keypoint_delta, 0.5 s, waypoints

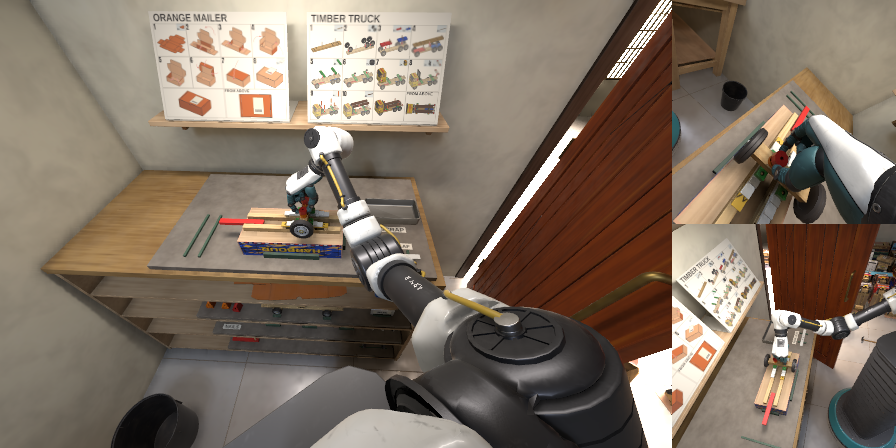R -101 498 541, 0 100 0, -99 0 -15, 9, tips 15 30 124, 16 64 125, 6 44 63, -10 41 56, -22 41 51. Base. Head -33 46. Camera 689, 0 72 69, 100 0 0

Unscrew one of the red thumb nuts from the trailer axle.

R501497499489500499508500500t500515496i502487495m500500500r500502499l501499500 B500500500
